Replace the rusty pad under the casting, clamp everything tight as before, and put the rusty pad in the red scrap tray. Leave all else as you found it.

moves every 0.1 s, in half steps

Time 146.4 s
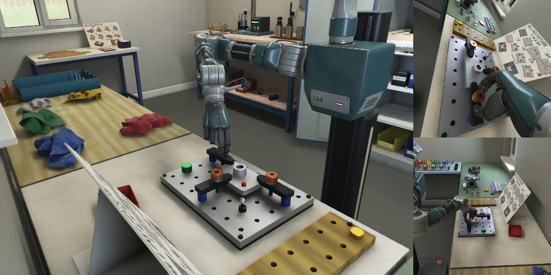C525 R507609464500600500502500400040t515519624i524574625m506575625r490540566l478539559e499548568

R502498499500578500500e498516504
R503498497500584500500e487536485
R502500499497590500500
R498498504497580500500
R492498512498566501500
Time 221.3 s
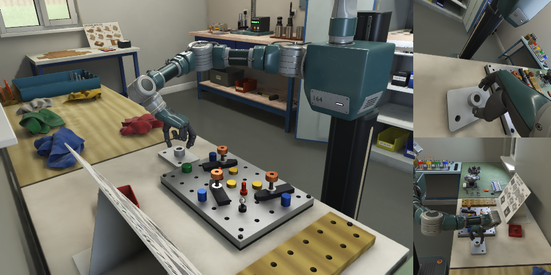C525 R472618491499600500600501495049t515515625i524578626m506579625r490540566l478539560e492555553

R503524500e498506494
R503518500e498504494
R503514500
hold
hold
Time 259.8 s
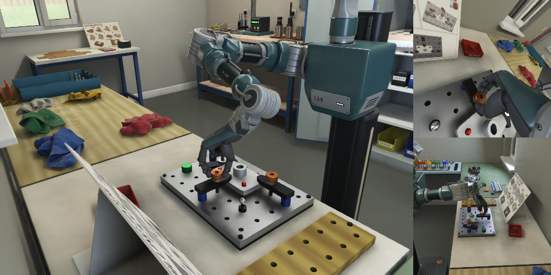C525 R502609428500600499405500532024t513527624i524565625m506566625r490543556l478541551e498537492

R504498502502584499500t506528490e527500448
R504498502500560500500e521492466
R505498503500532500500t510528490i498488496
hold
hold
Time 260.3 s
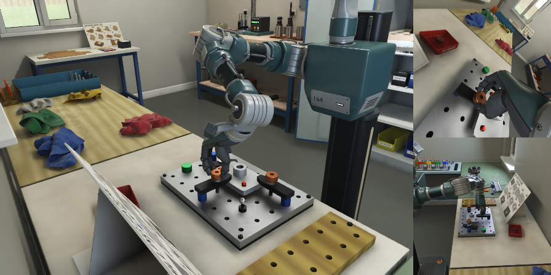C525 R501609428499600500437499578023t510527624i525564625m506566625r490543556l478541551e503536484

Rt511527491m500486494
Rt505513497i498494498m500493498
R504496502t499500500i499500500m499500500
Rt499499500i500501500m499501500
Rt500499500i500501500m500502500
Rt500499500i500502500m500503500
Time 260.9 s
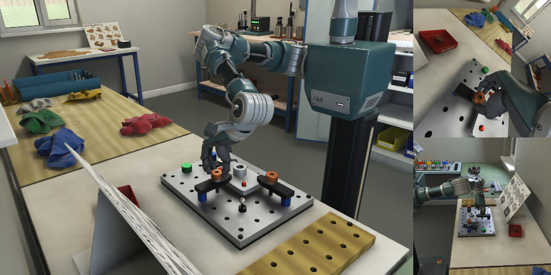C525 R502609429499600500437499578028t510524624i525567625m506567626r490543556l478541551e503536484

R503498497t500497500i500503500m500504500
R502488499t502493500i499508500m500506500r500499502l501498502e504488499
R503474500500498500500t504495500r500498506l501498505e508470504
R502454509500480500500i499504500r500499504l501498505e508448519
R501440517500456500500t503500500r500499503e499442543
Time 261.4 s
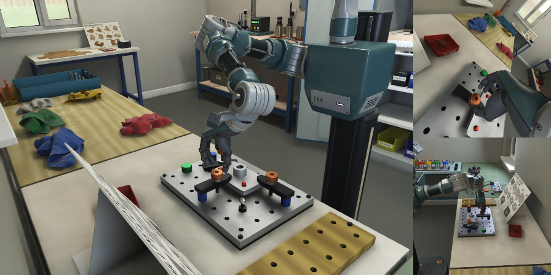C525 R502602429500600500430499571041t513519624i524575625m506574626r490541561l479539556e504530486

R500450531500428500500r500498503l500500502e485450570
R498472538501408502500r500498503l500500502e475464592
R498490544501398502500r500499503e468482608
R499496543501398502500l501500502e461506622
R499498543501398502500r500501502e466516633
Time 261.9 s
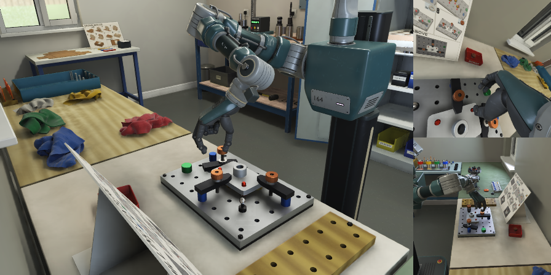C525 R501597439500600500400500503040t515519624i524574625m506574626r490539564l479539558e497522511

R499500543501396502500e476522643
R499500543501396502500l500500501e487532649
R499500543501398502500e499542648
R498498541501406502500e510542630
R498498535502412499500e515540611
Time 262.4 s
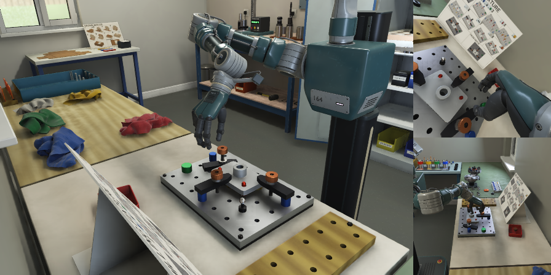C525 R500597450499600500438500422040t515519624i524574625m506574626r490540566l479539560e495530548

R499502533502418499500e517538585
R497504531500424500500e516532562
R499504530500428500500e511532548
R500520528501428502500
R500544528501426502500
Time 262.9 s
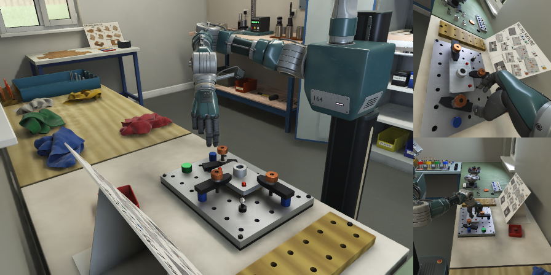C525 R500600459499600500509500400040t515519624i524574625m506574626r490540566l479539560e498539563

R500562521500444500500
R501574510500474500500
R504566502
R504548499e495506491
R502526499e497502497
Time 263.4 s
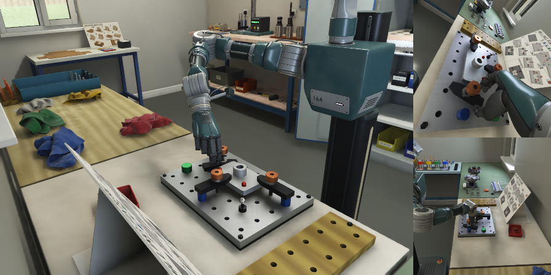C525 R500615461500600500527500404040t515519624i524574625m506574626r490540566l479539560e496546562

hold
hold
hold
R504498499i500499500m501499499
R504504499t501502500i500498500m500498499
R504510499t501511498i499494499m500494498r500500499l500500499
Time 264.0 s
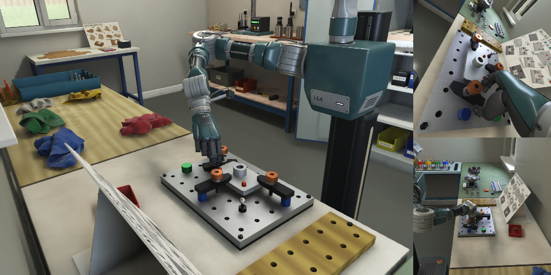C525 R500617461500600500527500404038t515520624i524573625m506573625r490540566l479539560e496546562

R503518500t500502500i500499500m500499500r500500501l501500500
R503522500t501511498i499494499m500495499r500500499l500500499
R503520500t500497501i500501500m500501501r500500501l500500501
R503514500
R502508499t499495501
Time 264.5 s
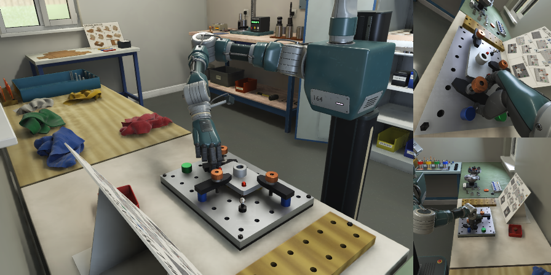C525 R500621461500600500527500404032t515523624i523571625m506570625r490540566l478539560e495548561

hold
Rt500499500
Rm500501500
Rt500503500i500499500m500498500
Rt500505500i500496500m500496500
Rm500496500
Rt500504500i500496500m500498500
Rt500501500i500501500m500499500
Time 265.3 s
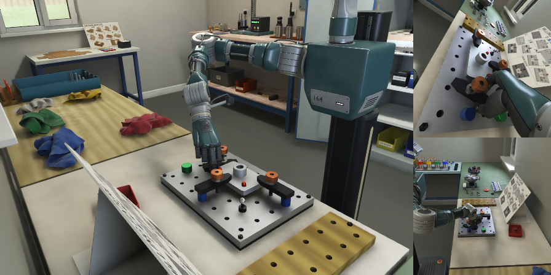C525 R499621461500600500527500404028t515525625i524568625m506568625r490540566l478539560e495548561

Rt501514497i499495499m500493498r500500498l501500498
Rt503527491i499488497m500487495r500500497l501500497
Rt504535485i498483494m499483492r500500497
Rr500500497l501500497
Rt504534485i498482494m499482492r500500497
Rr500500497l501501497
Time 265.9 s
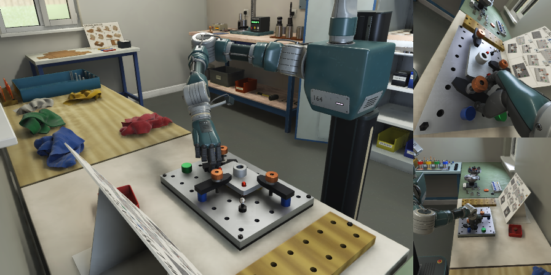C525 R499621461500600500527500404024t515528624i523567625m506567625r490540562l479539556e495548561

Rr500500497
hold
Rr500501497l500500498
R502496499502498490500
R499492498506498479500
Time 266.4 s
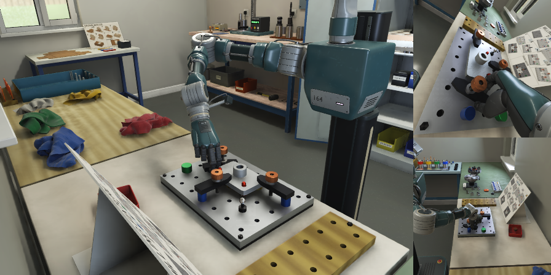C525 R499621461505600501527500404024t515528624i524567625m506567625r490540558l479540552e495549561

R499488498508498475500t503534486r500501499l500501499
R499482498506498476500
R499476498505500478500
R502474499503502482500r499501499l500501499
R501478504504512486500
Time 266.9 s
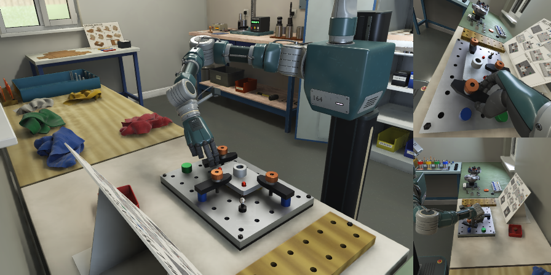C525 R499617461524597506527499404024t514528624i524567625m506567625r490542557l478541551e494550558

R499482508503524487500e508494519
R500488513501534492500e516488534
R502494514500540497500
R504496515500540497500
R504496515500540497500
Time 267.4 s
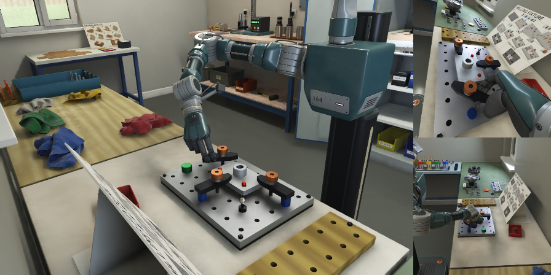C525 R499615464530595498494499400024t515528624i524567625m506567624r490542556l478542551e498548566

R504496515501540502500
R506496513502538506500
R509492511506532516500e514504522
R511492509508526522500
R509494508505524519500
